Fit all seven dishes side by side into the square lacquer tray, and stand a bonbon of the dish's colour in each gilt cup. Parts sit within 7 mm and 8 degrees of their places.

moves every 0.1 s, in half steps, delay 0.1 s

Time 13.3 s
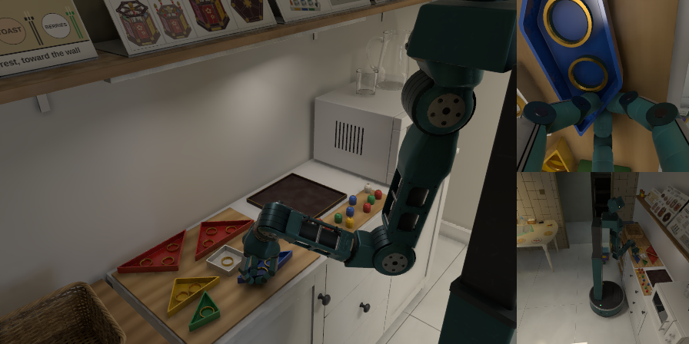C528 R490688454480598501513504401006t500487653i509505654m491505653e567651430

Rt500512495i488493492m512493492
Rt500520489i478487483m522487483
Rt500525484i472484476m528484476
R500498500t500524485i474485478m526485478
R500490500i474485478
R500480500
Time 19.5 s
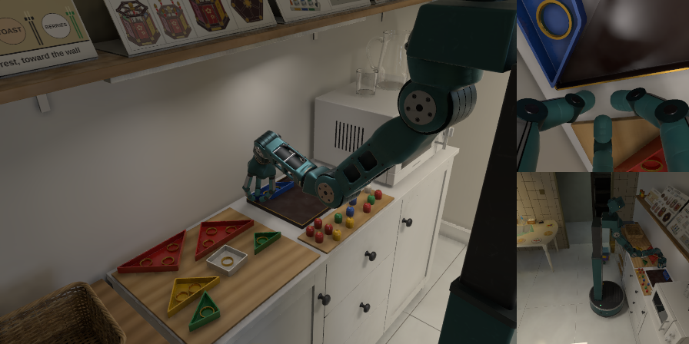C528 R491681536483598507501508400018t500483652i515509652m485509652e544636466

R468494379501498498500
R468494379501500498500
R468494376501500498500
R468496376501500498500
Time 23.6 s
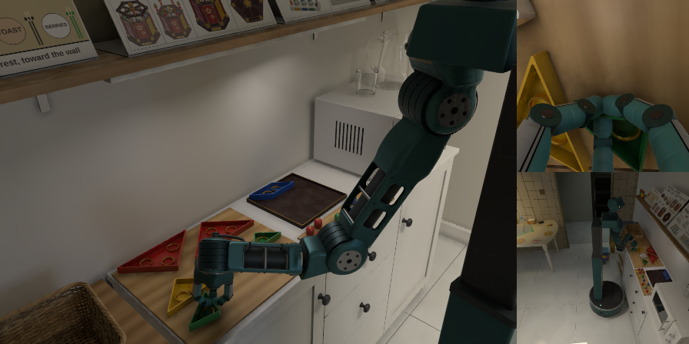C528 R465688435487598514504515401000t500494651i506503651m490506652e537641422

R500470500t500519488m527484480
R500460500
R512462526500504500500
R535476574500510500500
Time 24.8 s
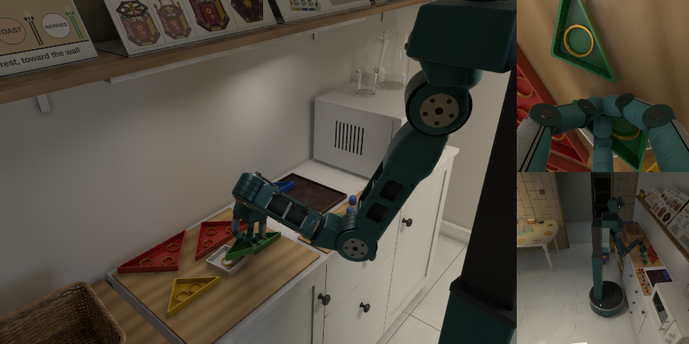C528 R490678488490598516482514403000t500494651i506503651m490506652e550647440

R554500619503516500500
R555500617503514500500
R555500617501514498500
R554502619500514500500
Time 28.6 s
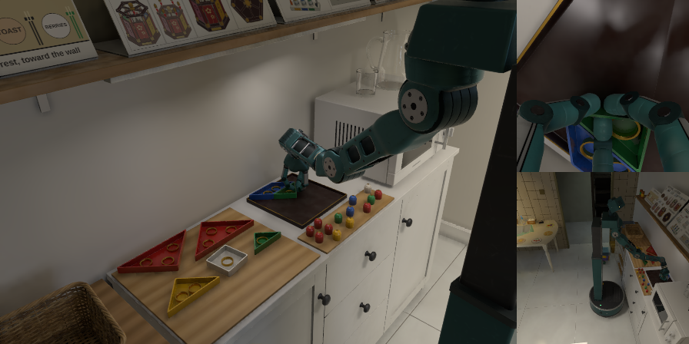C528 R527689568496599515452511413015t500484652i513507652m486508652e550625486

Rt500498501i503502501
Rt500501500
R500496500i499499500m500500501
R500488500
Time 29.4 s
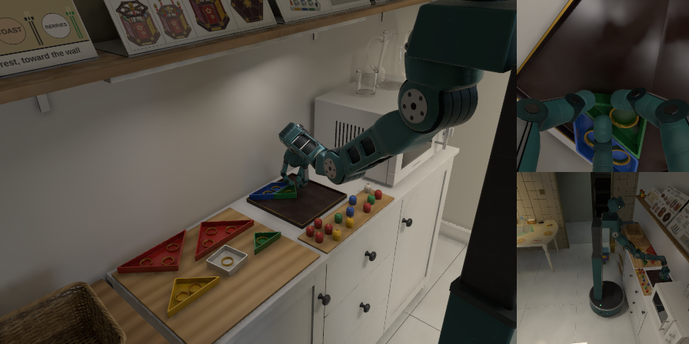C528 R526683568495599515453511413019t500482653i515509653m485509653e550625485

R451492406499472502500
R444492393499468502500
R442492389497466503500
R441494390497466503500
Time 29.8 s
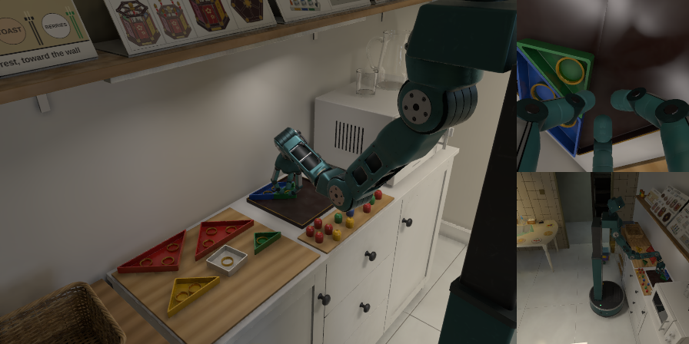C528 R514681545490599513475510404019t500483653i515509653m485509653e552639467

R441496390496466502500
R441496390496466502500
R441496390496466502500
R441498390496466502500
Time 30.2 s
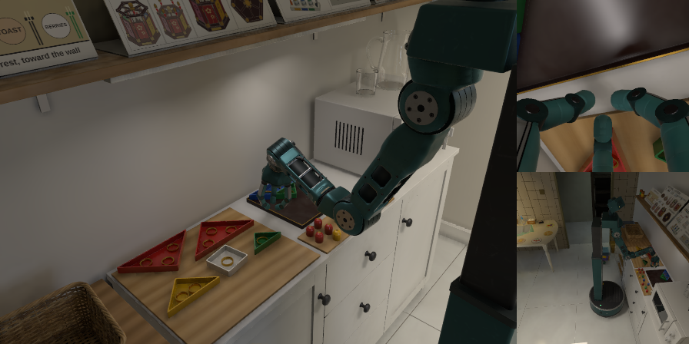C528 R501680521486599509500509400019t500483653i515509653m485509653e553645454

R440498392497466503500
R440498392496466502500
R441500390496466502500
R441502390496466502500
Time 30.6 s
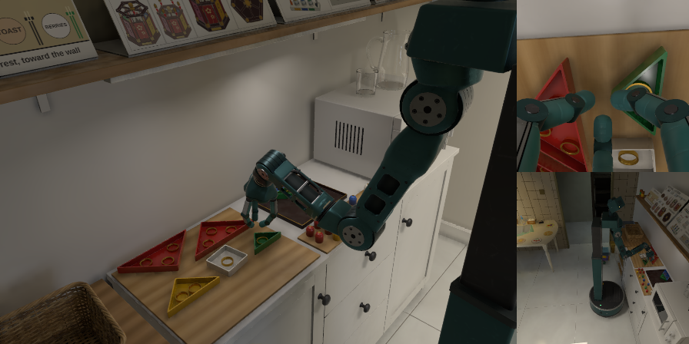C528 R488679497484599503525507403019t500483653i515509653m485509653e554647445

R441502390495466503500
R441502393496466502500
R441502393496466502500
R440504392496466502500
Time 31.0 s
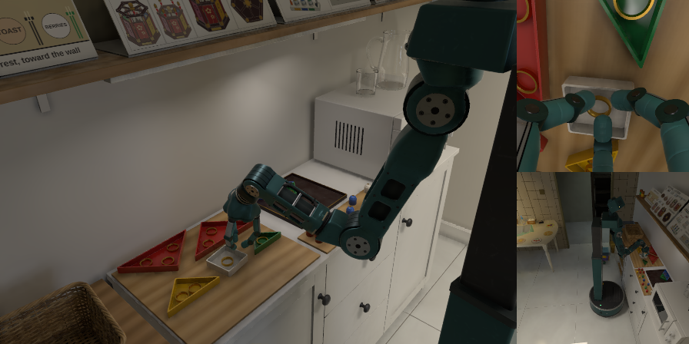C528 R475680473483598497549506413019t500483653i515509653m485509653e552647439

R441504393496466502500
R445504398496468502500
R454504414496474502500
R469502440497482500500
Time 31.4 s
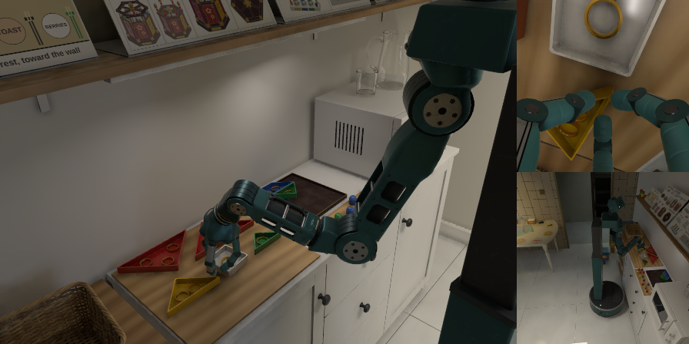C528 R464681451484598491568504426019t500483653i515509653m485509653e547646434

R483500467497490500500
hold
R498500499
hold
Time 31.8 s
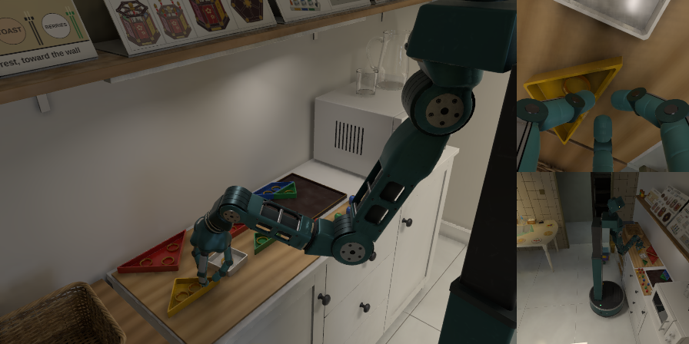C528 R461681447484598489571503429019t500483653i515509653m485509653e545645434

hold
R500520500500498500500
R502538501
R502538501
R500528503
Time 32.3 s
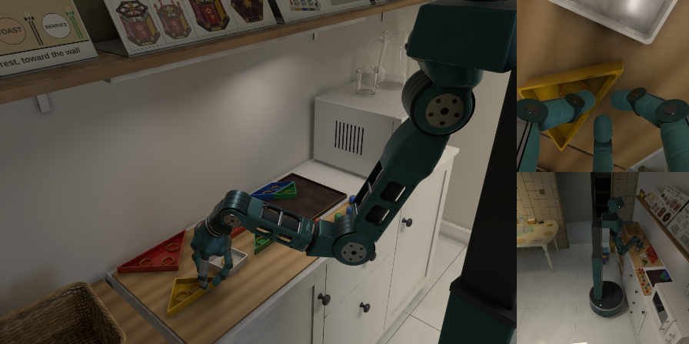C528 R461685447485598489571503430019t500483653i515509653m485509653e546646433

R500516500
hold
hold
hold
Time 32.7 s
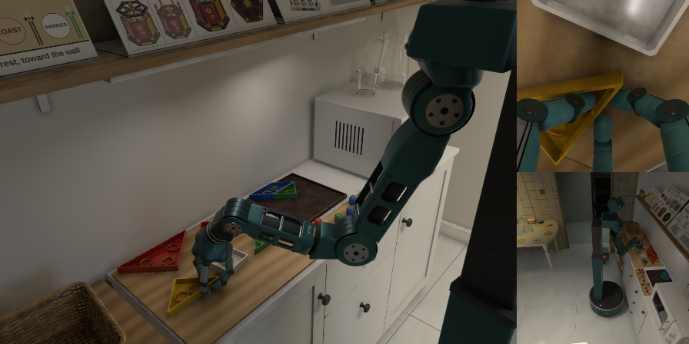C528 R461689447484598489571503430019t500483653i515509653m485509653e547646433

Rt500503500i497498500m503498500
Rt500505500i495497500m505497500
Rt500505500m505497500
Rt500505500i495497500m506497500
Rt500500499i495497500m506497500
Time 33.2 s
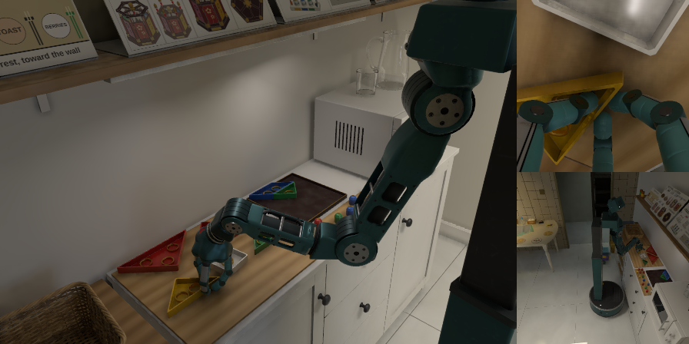C528 R461689447484598489571504430009t500487653i511506653m489506653e547646433

Rt500499499i495497499m504498499
Ri494497499m501499498
Rt500511496i490494494m512493493
Rt500520490i481489485m522487484
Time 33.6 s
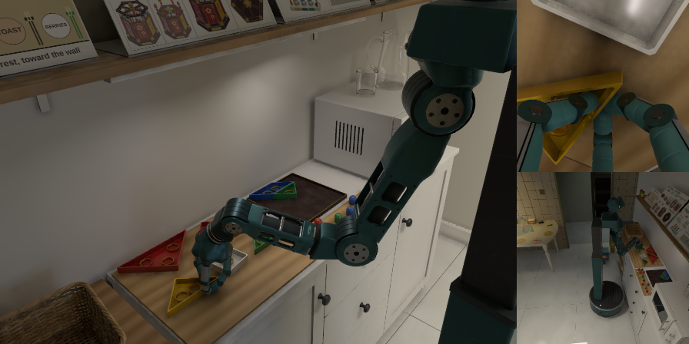C528 R462689447484598489571503430005t500485652i507504653m492504653e547646433

Rt500525486i473484476m529483476
R500498500
R500490500i474485478m527484477
R500480500
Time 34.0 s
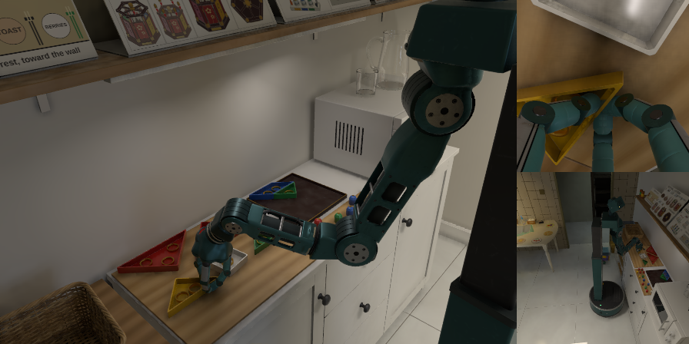C528 R462688447485598489571503430000t500488652i506503652m495503652e547646433

R499468502
R502458507
R515450544500508500500
R533448585500514500500
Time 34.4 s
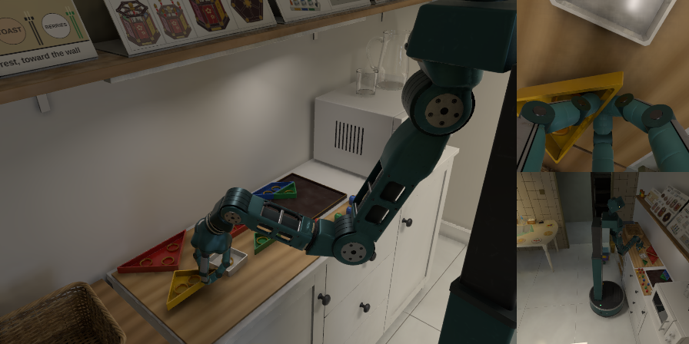C528 R463680451484598489570504428000t500488652i506503652m495503652e546646435

R543458610500518500500
R547472618500518500500
R548482619500518500500
R550486618500518500500
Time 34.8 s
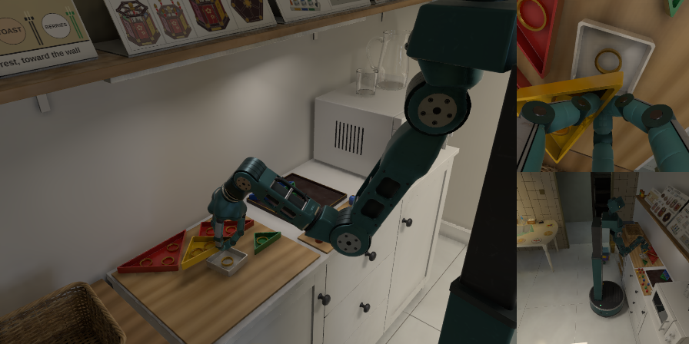C528 R473673476482598491560503420000t500488652i506503652m495503652e548645443

R553488618500520500500
R553490618500520500500
R557494616501518498500
R559496616503518500500
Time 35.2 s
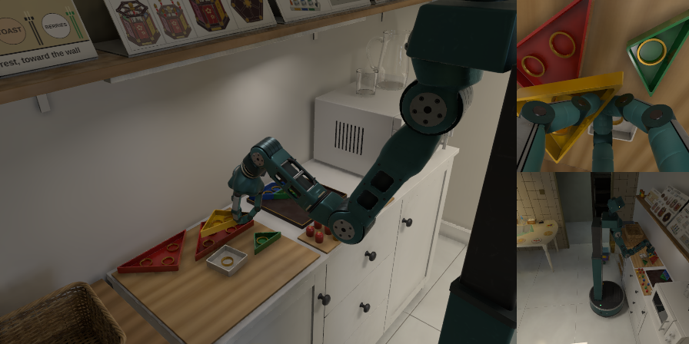C528 R484671501482598493548503412000t500488652i506503652m495503652e549644453

R561496614502518501500
R565498612500518500500
R569500611501518498500
R570502609503520500500
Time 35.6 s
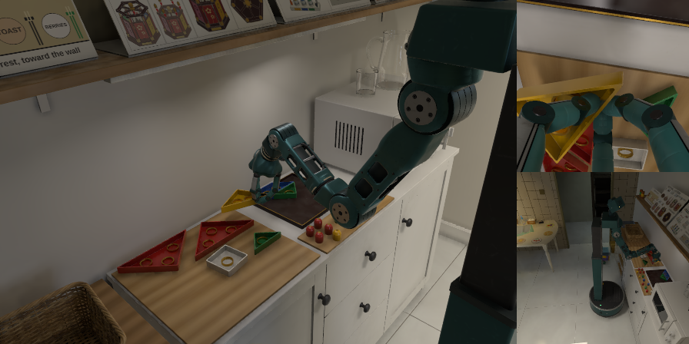C528 R498670526481598496535503406000t500488652i506503652m495503652e552641464

R572504607503520500500
R573504606502520501500
R574506604502520501500
R574510604501520498500
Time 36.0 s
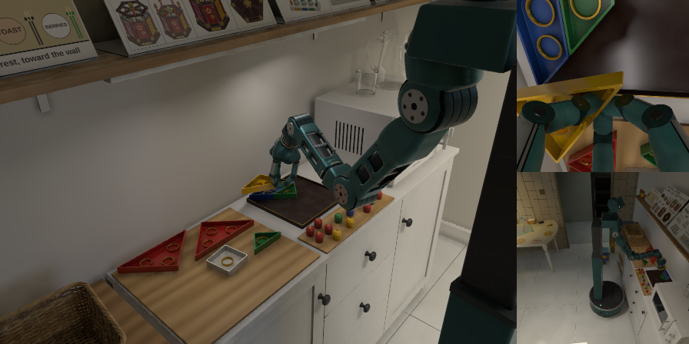C528 R515672549480598499521503402000t500488652i506503652m495503652e556635476

R575514603501520498500
R575518600503520500500
R569526592503518500500
R559532579503516500500
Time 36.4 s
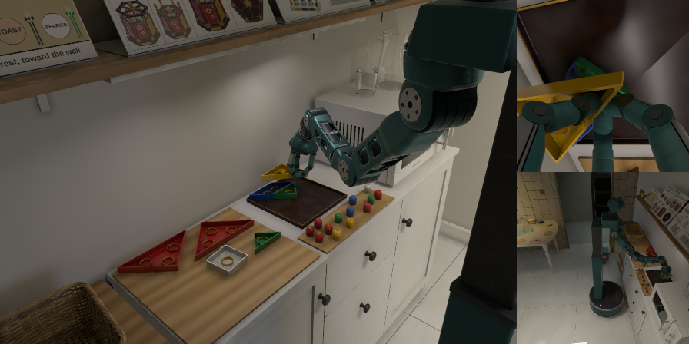C528 R531676571481598501507503400000t500488652i506503652m495503652e561625489

R538530551503512500500
R518524525
R504512508
R499504502
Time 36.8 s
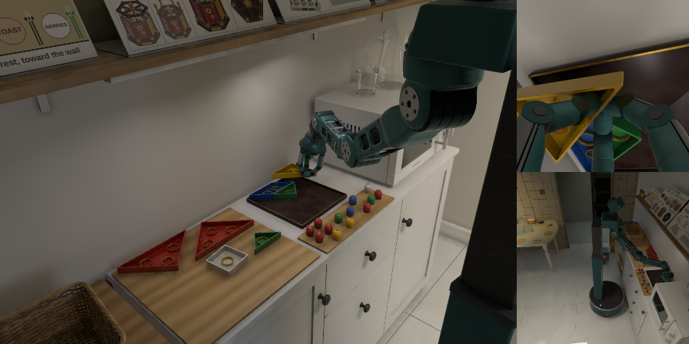C528 R537681579481598503501503400000t500488652i506503652m495503652e563620495

hold
hold
R500506500503500503500
R501512498505500504500
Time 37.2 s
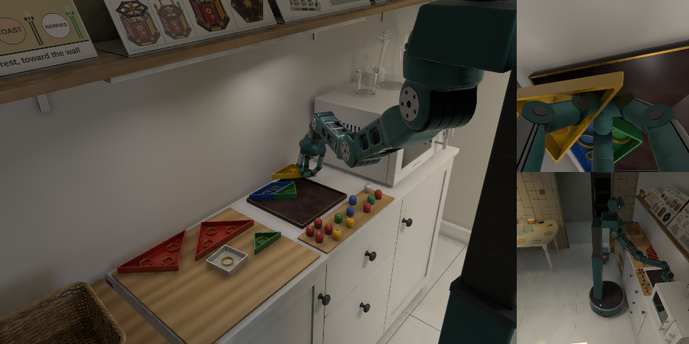C528 R536682579481598504501504400000t500488652i506503652m495503652e563620495

R501516498
R501518498
R498512496
R499508492
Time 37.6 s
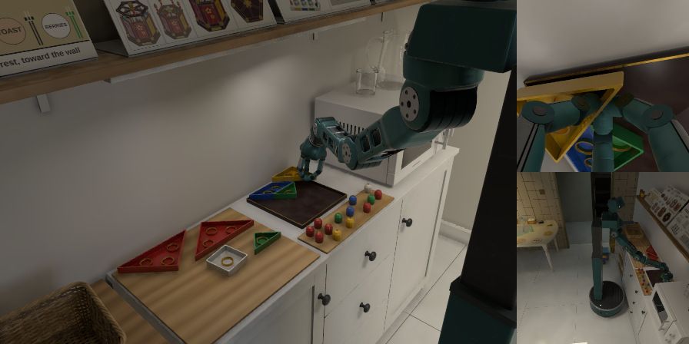C528 R536685578479598505501506400000t500488652i506503652m495503652e563621494

R500504494
R500506497
R500510500
R500514500
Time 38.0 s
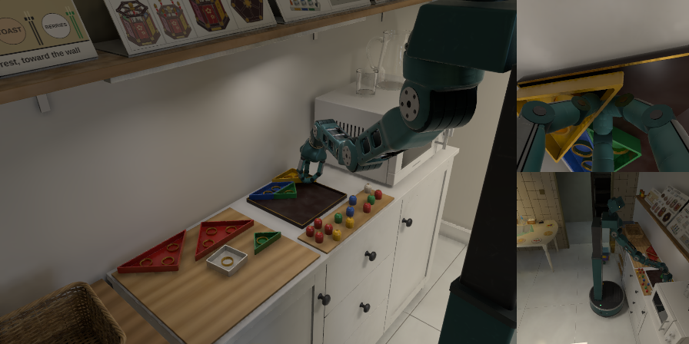C528 R536687577479598505501506400000t500488652i506503652m495503652e563622493

R500512500
R500508500
hold
R500500500
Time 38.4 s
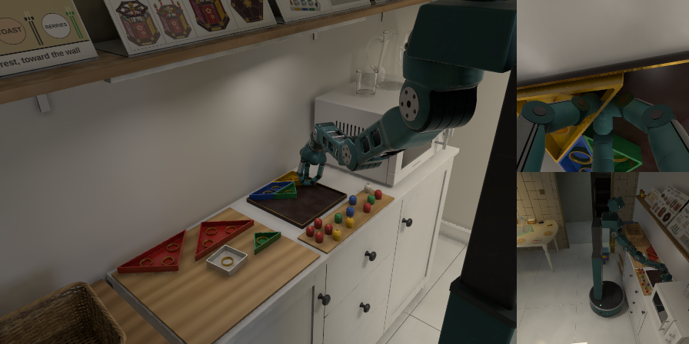C528 R536689577479598505501506400000t500488652i506503652m495503652e563622493

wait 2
Rt500512494i486492490m515491490
Rt500499500i499500500m501500500
Ri501500500m499500500
R500500500t500499500i501501500m499501500
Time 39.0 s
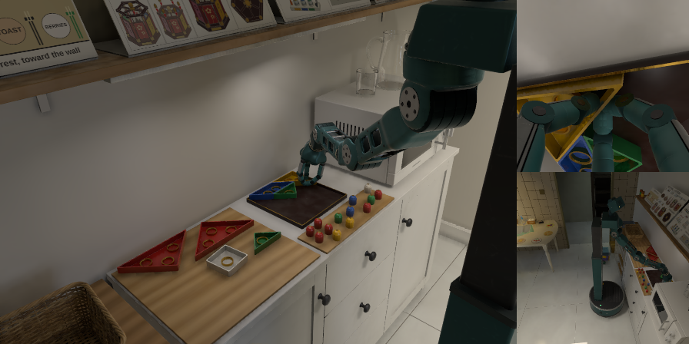C528 R536689577479598505501506400003t500486653i507504652m494504653e563622493

Rt500499499i501501499m499501499
Rt500498499i502501499m498501499
Rt500495500i507504500m492504500
Ri508504500m491505500
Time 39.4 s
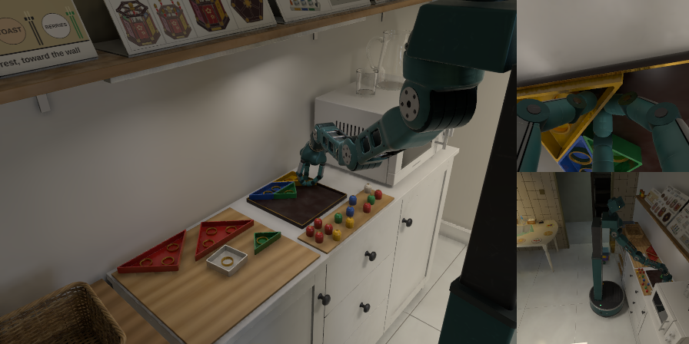C528 R536689577479598505501506400010t500483652i510506652m490506652e563621493

Rt500499500i505503500m494503500
Rt500501500i502501501m498501501
R500496500
R500486500t500501500
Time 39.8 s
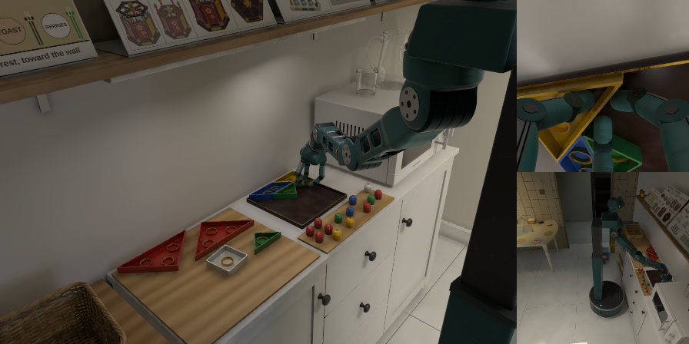C528 R536689577479598505501506400019t500482652i515509652m484509652e563621493

R501476498
R501466498
R487468478498498499500
R462478439498492496500
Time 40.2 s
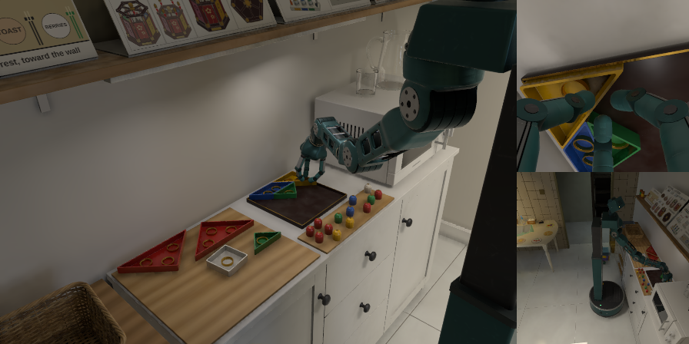C528 R536683576479598505502506400019t500483652i515509653m485509653e563624491

R441488408500488494500
R434492395498488493500
R431492392497488495500
R431492392497486495500
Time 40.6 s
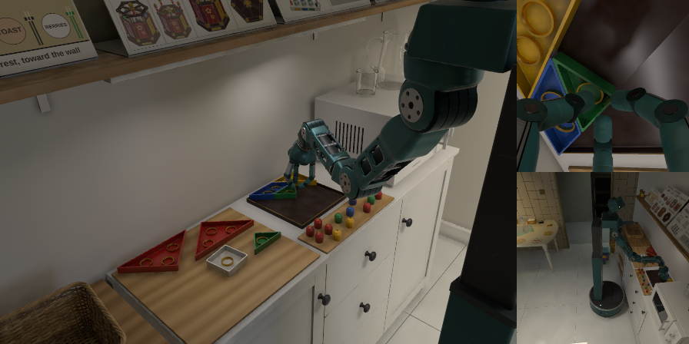C528 R522680555483599503511505401019t500483652i515509653m485509653e559636475

R431494392497486495500
R431496392497488495500
R431496392495488493500
R431498392497486495500
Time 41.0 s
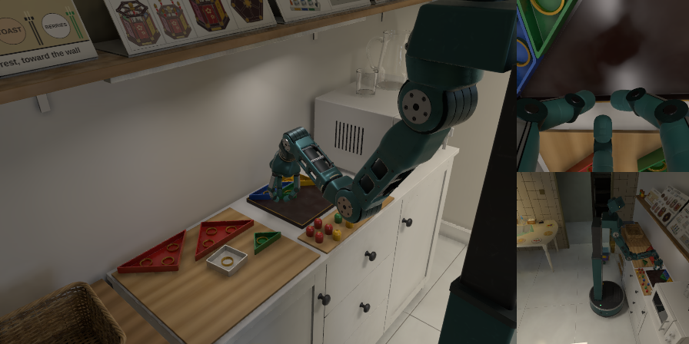C528 R508679531488599500520503402019t500483652i515509653m485509653e555642462

R433500394497486495500
R433502394498486493500
R433502394498486493500
R433504394498488493500
